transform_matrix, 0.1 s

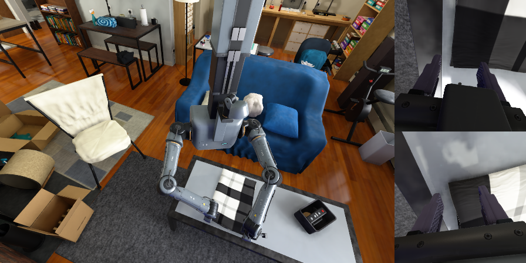R 429 -59 38, -15 9 -98, -85 49 18, 59. L 559 164 38, -15 8 -98, -85 49 17, 61. Base. Camera 774 -251 1310, -66 12 -74, 11 99 5
right matrix: -0.499 -0.853 -0.153 0.429 -0.867 0.491 0.088 -0.059 0.000 0.176 -0.984 0.038; gripper: 0.059
left matrix: -0.500 -0.853 -0.151 0.559 -0.866 0.493 0.084 0.164 0.003 0.173 -0.985 0.038; gripper: 0.061
base: 0.000 0.000 0.000

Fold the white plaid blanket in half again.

right matrix: -0.500 -0.853 -0.150 0.428 -0.866 0.492 0.088 -0.058 -0.001 0.174 -0.985 0.022
left matrix: -0.501 -0.853 -0.149 0.557 -0.866 0.493 0.084 0.166 0.002 0.171 -0.985 0.022
